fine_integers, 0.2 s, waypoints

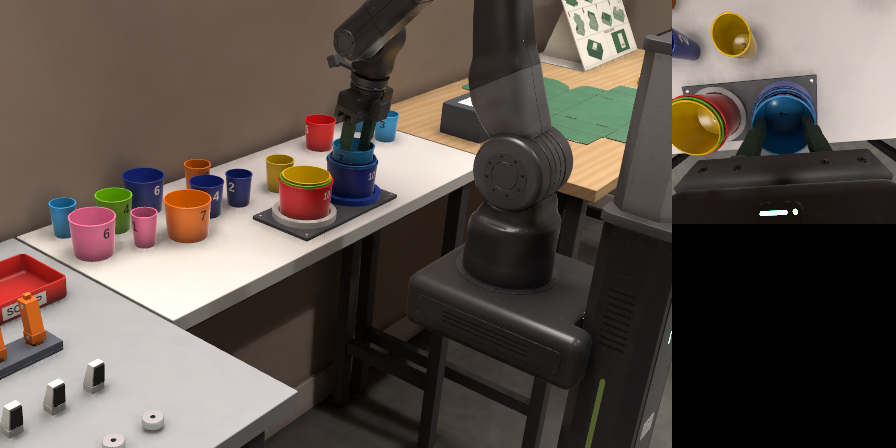R 432 -67 901, 15 0 -99, 1 -100 0, 50. Base. Camera -489 1200 1478, 54 -72 -42, -78 -62 6
43242,-6727,90131,-31321,-94,-2429,4978,0,0,0

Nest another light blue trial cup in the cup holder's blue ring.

43314,-6737,88380,-31318,-95,-2457,5296,6,-5,-6
